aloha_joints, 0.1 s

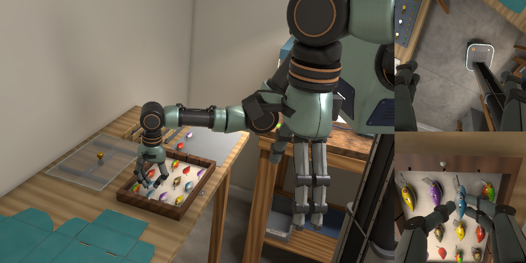R joints 17 2 75 2 -92 22, 512 -252 49, 0 0 -100, 92 -39 0, 12, tips 0 -15 145, 12 14 146, -12 14 146. L joints 12 117 140 -63 78 -46, 314 326 461, 0 0 -100, 0 -100 0, 126, tips 0 75 145, 12 -74 147, -12 -74 147. Torso joints 934. Base. Camera 504 750 763, -11 -88 -46, -99 9 7
[0.203, 2.037, 2.441, -1.106, 1.363, -0.799, 1.00, 0.000, 0.075, 0.145, 0.012, -0.074, 0.147, -0.012, -0.074, 0.147, 0.302, 0.033, 1.302, 0.032, -1.603, 0.388, 0.10, 0.000, -0.015, 0.145, 0.012, 0.014, 0.146, -0.012, 0.014, 0.146, 0.934, 0.000, 0.000, 0.000]

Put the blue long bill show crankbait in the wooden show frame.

[0.200, 2.045, 2.440, -1.103, 1.356, -0.802, 1.00, 0.000, 0.075, 0.145, 0.012, -0.074, 0.147, -0.012, -0.074, 0.147, 0.308, 0.035, 1.247, 0.035, -1.554, 0.386, 0.00, 0.000, -0.004, 0.140, 0.012, 0.006, 0.143, -0.012, 0.005, 0.143, 0.934, 0.000, 0.000, 0.000]
